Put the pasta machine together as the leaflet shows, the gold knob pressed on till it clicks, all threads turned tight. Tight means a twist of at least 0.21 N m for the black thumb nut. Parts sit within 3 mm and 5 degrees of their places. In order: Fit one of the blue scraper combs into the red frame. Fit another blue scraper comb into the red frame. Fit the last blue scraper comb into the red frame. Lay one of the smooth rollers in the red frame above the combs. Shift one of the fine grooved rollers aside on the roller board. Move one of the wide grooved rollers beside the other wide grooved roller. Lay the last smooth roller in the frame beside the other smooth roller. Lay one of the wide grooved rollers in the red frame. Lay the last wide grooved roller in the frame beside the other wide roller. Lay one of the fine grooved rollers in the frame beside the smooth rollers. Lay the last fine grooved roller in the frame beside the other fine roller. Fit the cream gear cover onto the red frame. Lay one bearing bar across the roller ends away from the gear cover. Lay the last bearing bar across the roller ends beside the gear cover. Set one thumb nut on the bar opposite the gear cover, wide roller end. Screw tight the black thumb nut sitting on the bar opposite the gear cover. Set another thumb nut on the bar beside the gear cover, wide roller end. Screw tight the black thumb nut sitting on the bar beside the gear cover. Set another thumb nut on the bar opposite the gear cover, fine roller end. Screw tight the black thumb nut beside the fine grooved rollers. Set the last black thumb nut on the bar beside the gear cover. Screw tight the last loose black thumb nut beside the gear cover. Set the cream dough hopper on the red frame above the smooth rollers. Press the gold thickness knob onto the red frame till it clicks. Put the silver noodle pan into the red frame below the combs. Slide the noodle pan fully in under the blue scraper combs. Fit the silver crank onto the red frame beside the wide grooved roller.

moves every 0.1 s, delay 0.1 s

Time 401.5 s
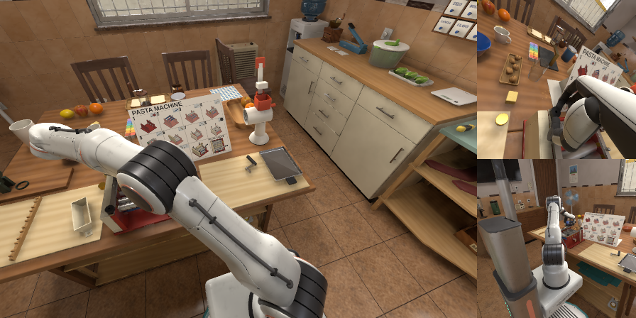C546 R382650385499600500531500595006t522547654i526585655m509564589r486561579l469559572e468567305 E482546

R497498500500515499500
R497498500500515499500
R498498500499514499500
R499498500499508499500
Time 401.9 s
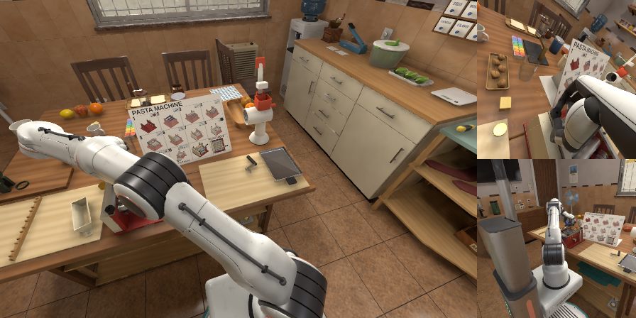C546 R382650385500600500551500586005t516548653i526585655m509564589r486561579l469559572e462577307 E482546

hold
hold
R501499499500500500500
hold
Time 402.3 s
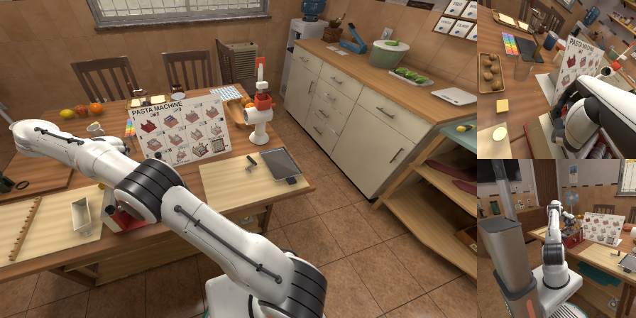C546 R382650385500600500553500585005t516548653i526584655m509564589r486561579l469559572e461578307 E482546

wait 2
Rt510516493i503486493
Rt504507497i501494497
Rt500499500i499500500
Rt500499500i499501500
